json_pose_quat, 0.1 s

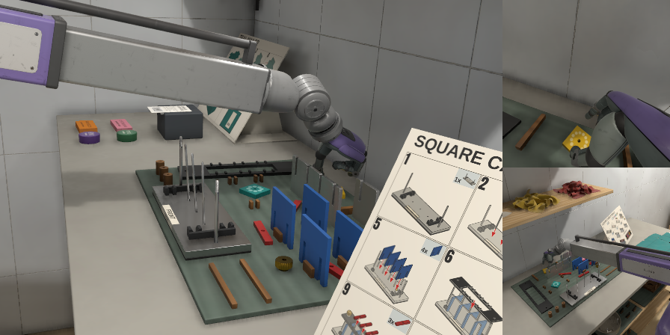R 946 12 860, 8 40 -91, 98 -21 0, 31, tips 15 13 122, 15 82 123, 6 36 87, -9 31 78, -18 32 70. Base. Camera 284 -889 1229, 43 84 -32, 90 -44 4
{"arm": {"position": [0.946, 0.012, 0.860], "rotation": [0.131, -0.761, -0.615, -0.161], "gripper": 0.031, "thumb": [0.015, 0.013, 0.122], "index": [0.015, 0.082, 0.123], "middle": [0.006, 0.036, 0.087], "ring": [-0.009, 0.031, 0.078], "little": [-0.018, 0.032, 0.070]}, "base": [0.000, 0.000, 0.000]}

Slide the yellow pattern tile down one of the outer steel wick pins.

{"arm": {"position": [0.947, 0.011, 0.849], "rotation": [0.132, -0.758, -0.618, -0.160], "little": [-0.018, 0.033, 0.071]}}
